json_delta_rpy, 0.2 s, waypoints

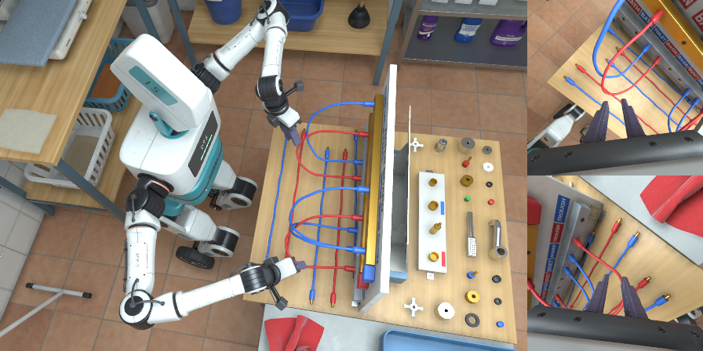R 524 -249 893, 33 42 -84, -69 -49 -52, 28. L 396 138 997, 25 -2 -97, 83 -52 23, 28. Base. Camera 607 -512 2159, -20 38 -90, 95 31 -8

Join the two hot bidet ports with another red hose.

{"right": {"position": {"x": -11.9, "y": -7.1, "z": -12.5}, "rotation": {"roll": -0.8, "pitch": 7.5, "yaw": -5.6}}, "left": {"position": {"x": -21.5, "y": 38.2, "z": -36.8}, "rotation": {"roll": -5.1, "pitch": 4.9, "yaw": 8.3}}, "base": {"forward": -0.1, "left": 0.0, "turn_left": 0.0}}
